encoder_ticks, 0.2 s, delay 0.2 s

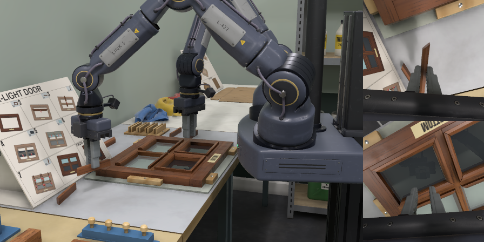R joints -10 34 4 130 -48 29 91, 334 -132 81, 1 2 -100, 54 84 2, 22. L joints -18 55 -30 81 5 49 51, 557 205 84, 0 0 -100, -82 57 0, 11. Torso joints 571. Base. Camera 200 1331 460, 11 -97 -22, -99 -11 -1
1937,2437,2094,3522,1501,2376,3082,22,1846,2668,1711,2966,2102,2601,2632,11,571,0,0,2048

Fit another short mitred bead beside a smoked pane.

2054,2367,2002,3524,1561,2350,3191,22,1814,2642,1801,3046,2007,2566,2400,0,570,0,0,2048
